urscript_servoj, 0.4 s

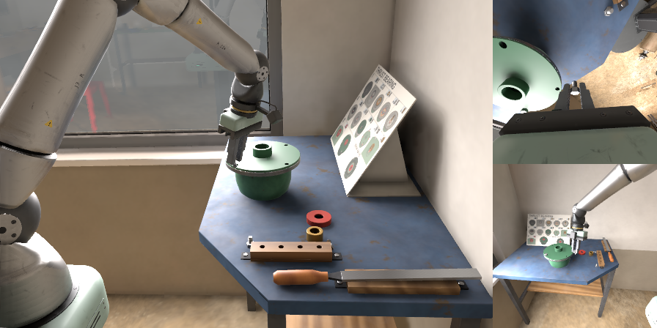R joints 50 31 11 96 9 59 -104, 454 -306 155, 7 24 -97, -86 51 6, 18. Torso joints 519. Camera -461 -428 553, 91 9 -41, 8 -100 -5
servoj([0.8722, 0.5407, 0.1875, 1.6802, 0.1538, 1.0353, -1.8192])
rq_move(213)
set_torso([0.519])

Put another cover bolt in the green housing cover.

servoj([1.0406, 0.7112, 0.3305, 1.5412, 0.4328, 1.1149, -2.0371])
rq_move(226)
